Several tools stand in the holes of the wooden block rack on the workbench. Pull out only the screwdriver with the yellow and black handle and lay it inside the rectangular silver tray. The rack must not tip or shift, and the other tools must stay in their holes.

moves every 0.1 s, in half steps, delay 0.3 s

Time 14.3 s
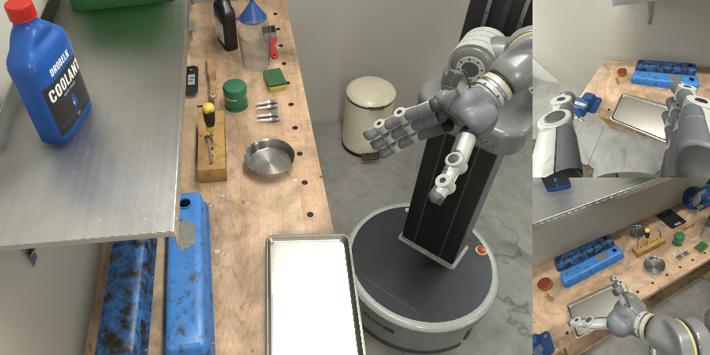C547 R552665409424550458463520591152t500408676i530590678m500590678r470590678e694664465

hold
Ri500503499r500503499
Ri500513494r500513494
Ri500520490r500520490
Ri500528483r500528483
Ri500522485r500522485
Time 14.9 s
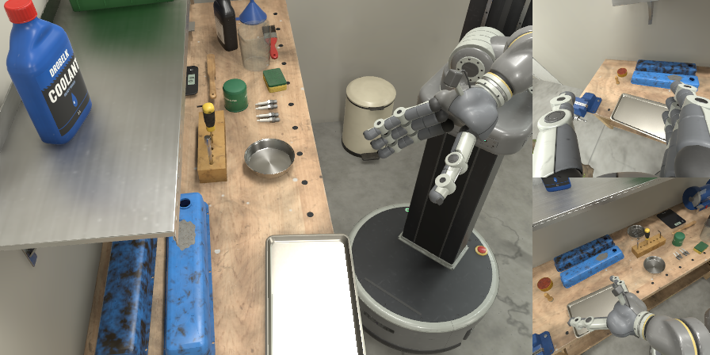C547 R552665409424550458463520591152t500408676i530592678m500590678r470592678e694664465

Ri500512491r500512491
Ri500506494r500506494
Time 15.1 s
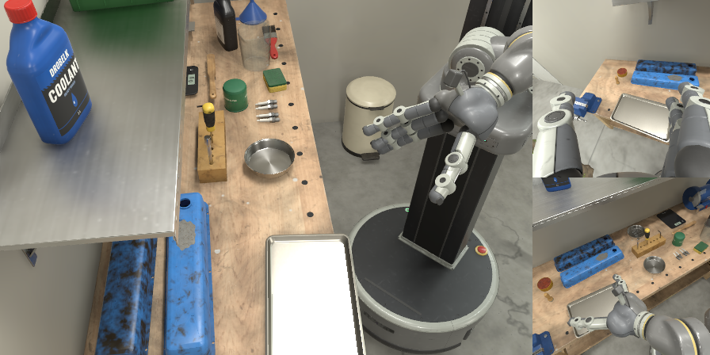C547 R552665409424550458463520591152t500408676i530605671m500590678r470605671e694664465

hold
Rt500501500m500499500
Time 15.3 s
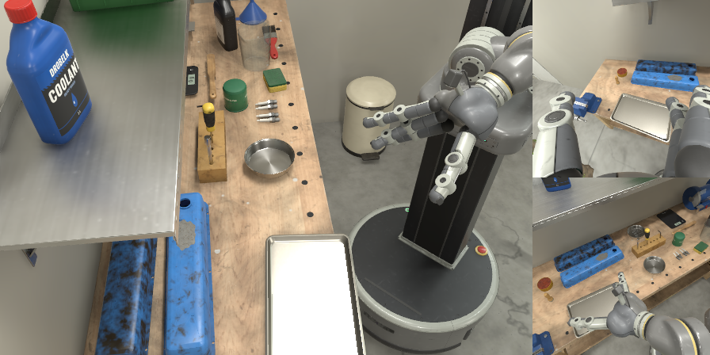C547 R552665409424550458463520591152t500407676i530620661m500590678r470620661e694664465

R484504505t500509500m500491500
R462512511503502501500t500512500m500488500
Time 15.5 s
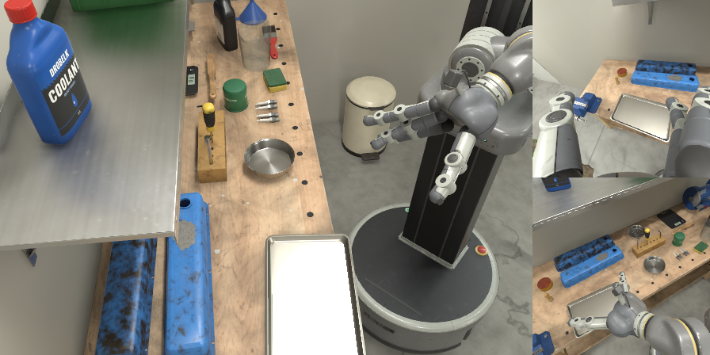C547 R552665409424550458463520591152t500407676i530621660m500590678r470621660e694664465

R432520520506504501500t500511500m500489500
R410528530507504500500t500509499m500490499
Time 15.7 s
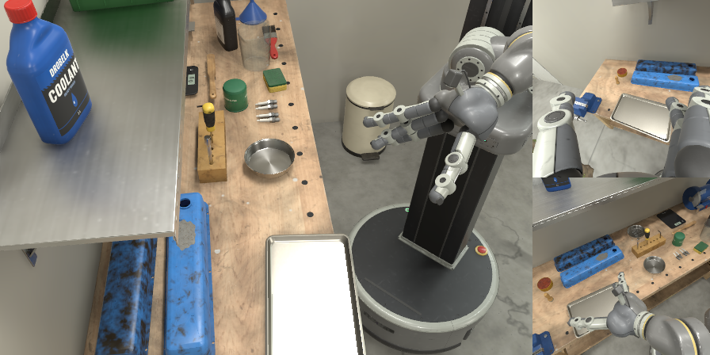C547 R552665409424550458463520591152t500408676i530619662m500589678r470619662e694664465

R400532541507504500500t500508499m500489499
R400534551506504501500t500507500m500489500
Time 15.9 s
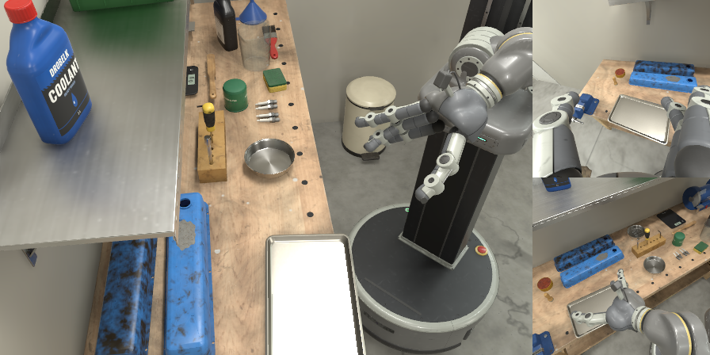C547 R547667411424550459464519591140t500417677i530619662m500580679r470619662e692663463

R402534559507506500500t500506500m500488500
R407536565508506502500t500507500m500488500
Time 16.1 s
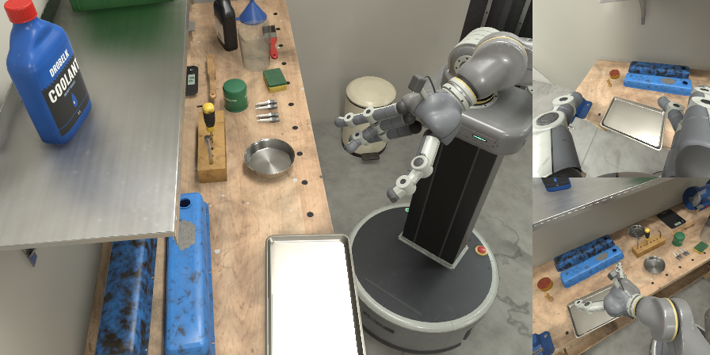C547 R536670414423551462465516592129t500422676i530619662m500574678r470619662e686659459

R412538574508506502500t500508500m500488500
R419538581507506500500t500508500m500489500
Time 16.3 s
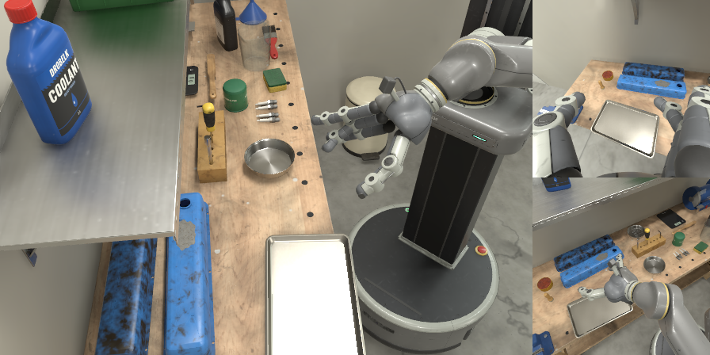C547 R525674420422552465467514593118t500426676i530619662m500567678r470619662e678654454

R425538587507504500500t500509500m500495500
R431540592507504500500t500509500m500496500e422484475
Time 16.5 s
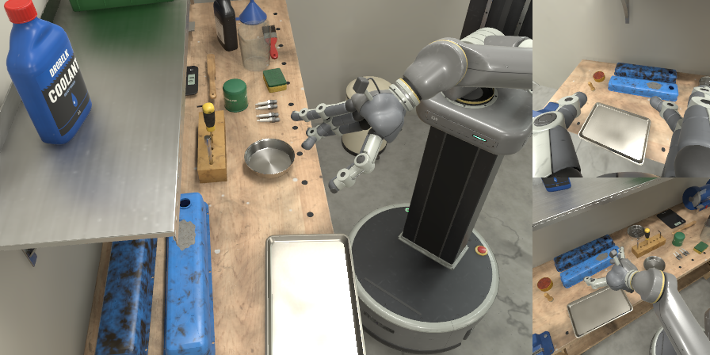C547 R514678427421553468469511594106t500429676i530619662m500559678r470619662e669651450

R438540595507506500500t500510500e421490477
R443540596507506500500t500510500
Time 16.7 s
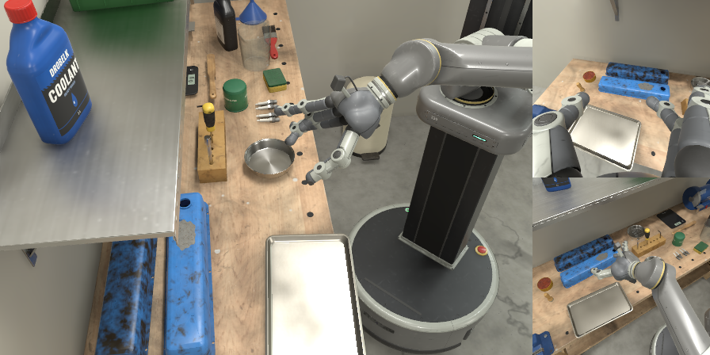C547 R506682437421554471471508595096t500434676i530619662m500553678r470619662e661647447

R448538600507506500500t500501500i500505495m500493500r500505495
R452538603509506499500t500511499i500502498m500476496r500502498
